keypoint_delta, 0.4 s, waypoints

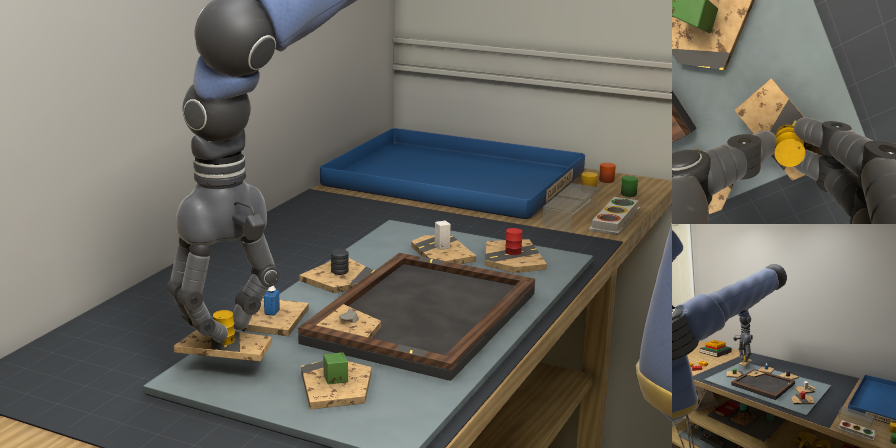R -138 577 1248, 0 100 0, -85 0 -53, 13, tips 0 -17 176, 15 18 177, -15 19 178. Camera 661, 0 34 94, 100 1 0

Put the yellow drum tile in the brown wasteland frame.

R550474551483500499522500498t500519491i500485494m500483494
